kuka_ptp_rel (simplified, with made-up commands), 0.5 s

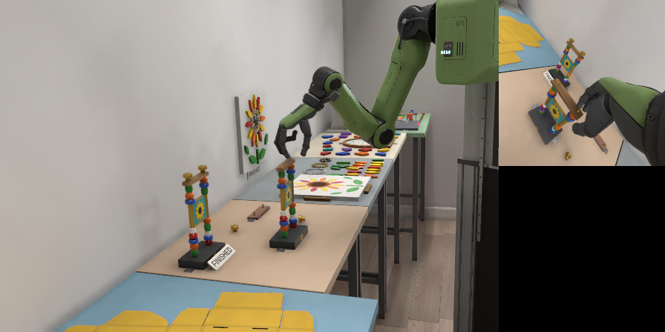R joints 10 16 126 -103 26, 477 -253 247, 0 0 -100, 91 -41 0, 32, tips 15 23 124, 24 70 125, 7 70 125, -10 40 66. Torso joints 837. Base. Camera 1314 970 554, -48 -85 -22, -86 50 -6

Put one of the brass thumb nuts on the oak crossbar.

PTP_REL {A1 3.60, A2 1.56, A3 -6.12, A4 1.62, A5 2.85}
GRIP(31.9)
